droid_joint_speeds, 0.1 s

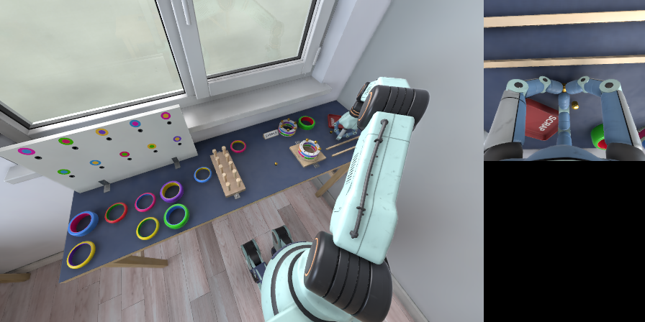R joints 52 55 58 10 61 -114, 381 -518 4, 0 0 -100, 53 85 0, 7, tips 0 -12 132, 10 5 132, -11 5 132. Torso joints 183. Base. Camera 43 183 640, 51 -22 -83, -39 -92 0

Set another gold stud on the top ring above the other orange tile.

[0.02, -0.04, -0.03, 0.00, 0.07, -0.01, 1.00, 0.000, 0.000, 0.000, 0.000, 0.000, 0.000, 0.000, 0.000, 0.000, 0.000, 0.000, 0.000, 0.00]
